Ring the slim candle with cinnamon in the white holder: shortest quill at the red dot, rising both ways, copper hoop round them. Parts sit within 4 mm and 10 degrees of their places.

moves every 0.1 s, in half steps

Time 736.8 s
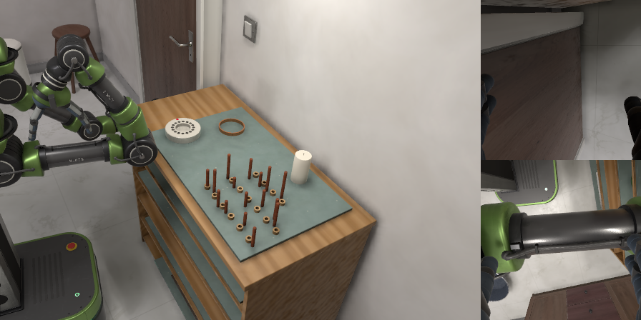C539 R388673484500600500593500537126t500425646i512574647m488574647e435695502 L427824679536588532416545471126t500575645i512426647m488426647e355757612

R499500497 L498498499
R500500494498498499500 L498494499501500498500
R508500486494496500500 L497490501502498496500
R521498470485492500500 L492478503505494489500
R539496449476484501500 L487462505510488480500
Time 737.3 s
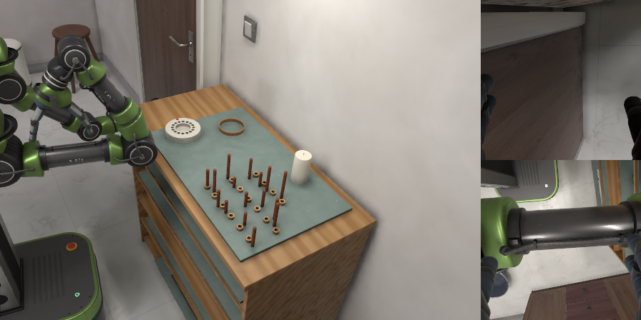C539 R390673482500600497592501539126t500425646i512574647m488574647e435696502 L427822680537587533417547470126t500575645i512426647m488426647e354759611

R556492433467478501500 L478446506513484473500
R567490422462474502500 L471432503515482469500
R578486418460474503500 L462422497514482467500
R584484418459474505500 L458418491513484469500
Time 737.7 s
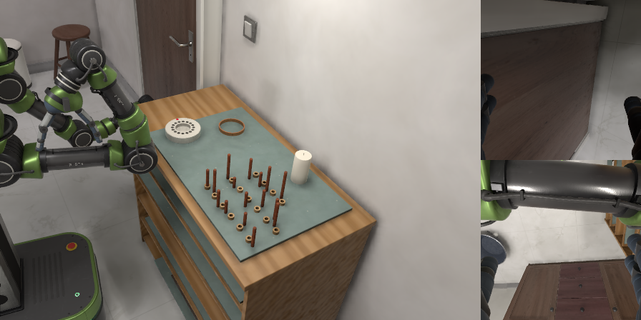C539 R398671472500598481587509548126t500425646i512574647m488574647e436701498 L424814681545579542426559467126t500575645i512426647m488426647e345767606

R592484419458472506500 L459428489512486472500
R596484421459472509500 L470446490510490480500
R600482422459472511500 L480466492507494488500
R601480423459472511500 L491482496
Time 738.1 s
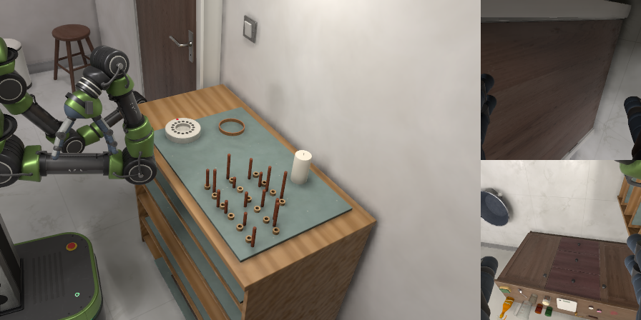C539 R415668458500590457578527557126t500425646i512574647m488574647e436708493 L418803679552569550439571466126t500575645i512426647m488426647e337772600

R601480425458472513500
R603480426460472513500
R605482429459474515500 L498498499
R610482429459474515500
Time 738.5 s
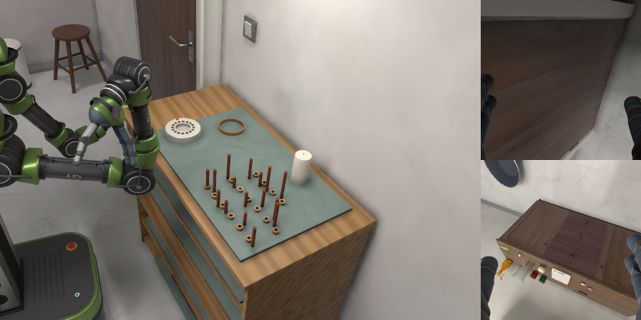C539 R431665446501579439566546560126t500425646i512574647m488574647e436714489 L417802679553568551440572467126t500575645i512426647m488426647e337772600

R614484430460472513500
R615486431460472513500
R619488433460472513500
R621490434458472513500
